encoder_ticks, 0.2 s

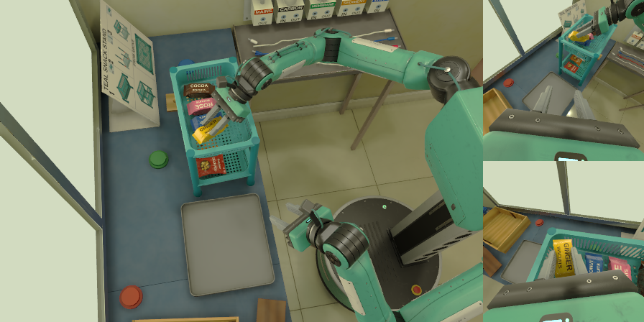R joints 58 49 -41 96 61 -64 -169, 757 -307 353, 71 30 -63, 39 -92 0, 30. L joints 60 16 -29 106 -118 94 -6, 634 24 443, 39 -64 -66, -89 -46 -9, 45. Torso joints 762. Base. Camera 832 318 1433, -12 -42 -90, -98 22 3
2708,2603,1584,3140,2739,1316,126,30,2731,2226,1718,3252,702,3118,1982,45,762,0,0,2048

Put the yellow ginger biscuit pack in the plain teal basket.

2672,2601,1574,3136,2715,1358,124,30,2731,2227,1718,3253,702,3119,1983,45,762,0,0,2048
